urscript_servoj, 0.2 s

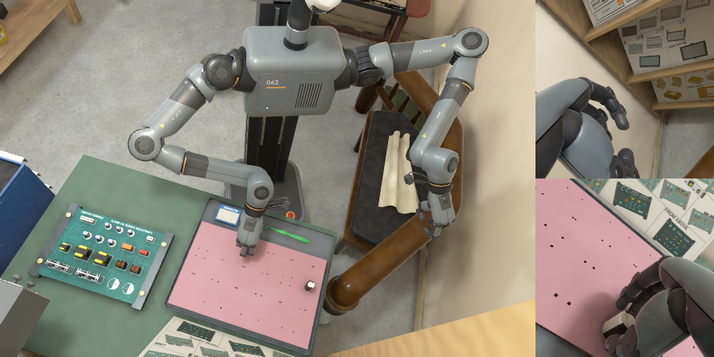R joints 41 58 -76 127 17 -89 108, 483 -143 44, 1 0 -100, 91 -41 1, 31, tips 16 23 124, 26 70 125, 6 71 125, -13 40 66. L joints -9 111 -9 130 53 -45 77, 512 379 183, 1 0 -100, -97 -26 -1, 11, tips 17 -28 107, 26 -65 109, 6 -44 75, -13 -40 66. Torso joints 656. Base. Camera 863 -225 1164, -48 13 -87, 11 99 8
servoj([0.7241, 1.0192, -1.3267, 2.2222, 0.2925, -1.5464, 1.8810]) # right
rq_move(172) # right
set_thumb([0.016, 0.023, 0.124]) # right
set_index([0.026, 0.070, 0.125]) # right
set_middle([0.006, 0.071, 0.125]) # right
set_ring([-0.013, 0.040, 0.066]) # right
servoj([-0.1572, 1.9370, -0.1653, 2.2693, 0.9322, -0.7838, 1.3368]) # left
rq_move(227) # left
set_thumb([0.017, -0.028, 0.107]) # left
set_index([0.026, -0.065, 0.109]) # left
set_middle([0.006, -0.044, 0.075]) # left
set_ring([-0.013, -0.040, 0.066]) # left
set_torso([0.656])
set_base([0.000, 0.000, 0.0000])

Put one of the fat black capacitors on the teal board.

servoj([0.7190, 1.0137, -1.3321, 2.2125, 0.2825, -1.5396, 1.8838]) # right
rq_move(198) # right
set_thumb([0.016, 0.028, 0.124]) # right
set_index([0.025, 0.064, 0.125]) # right
set_middle([0.006, 0.066, 0.125]) # right
servoj([-0.1545, 1.9256, -0.1642, 2.2682, 0.9320, -0.7921, 1.3286]) # left
rq_move(226) # left
set_thumb([0.017, -0.028, 0.108]) # left
set_index([0.026, -0.066, 0.109]) # left
